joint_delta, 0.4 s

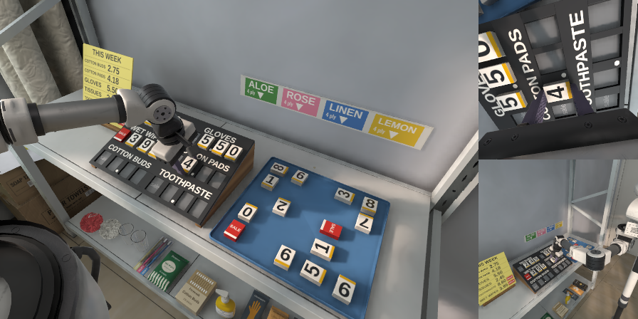R joints -89 96 97 114 96 66 64, 687 238 75, 30 1 -96, -95 3 -30, 45. Torso joints 575. Base. Camera 277 -149 567, 66 36 -66, 50 -87 2

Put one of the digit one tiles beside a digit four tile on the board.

R495494499499498493506515 B500500500
